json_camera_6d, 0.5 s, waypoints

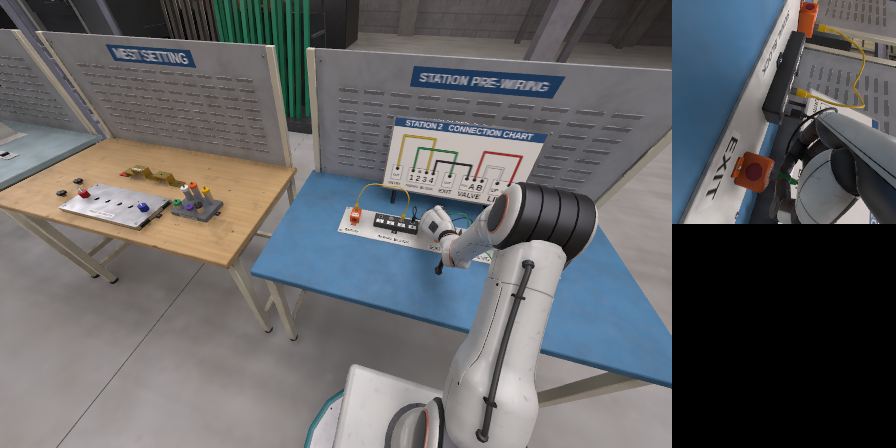R 445 -9 995, 66 -16 74, -67 -58 47, 0, tips 24 51 155, 26 78 157, 9 64 89, -14 62 80, -31 60 72. Base. Camera 779, 0 -69 -72
{"arm": {"position": [0.445, -0.009, 0.995], "rotation": [-0.347, 0.802, 0.486, -0.667, -0.575, 0.473], "gripper": 0.000, "thumb": [0.024, 0.051, 0.155], "index": [0.026, 0.078, 0.157], "middle": [0.009, 0.064, 0.089], "ring": [-0.014, 0.062, 0.080], "little": [-0.031, 0.060, 0.072]}, "base": [0.000, 0.000, 0.000]}

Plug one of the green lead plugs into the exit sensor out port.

{"arm": {"position": [0.446, -0.009, 0.995], "rotation": [-0.346, 0.803, 0.486, -0.667, -0.575, 0.474], "gripper": 0.018, "thumb": [0.024, 0.039, 0.156], "index": [0.024, 0.096, 0.156], "middle": [0.009, 0.062, 0.105], "ring": [-0.014, 0.058, 0.092], "little": [-0.030, 0.056, 0.084]}, "base": [0.000, 0.000, 0.000]}
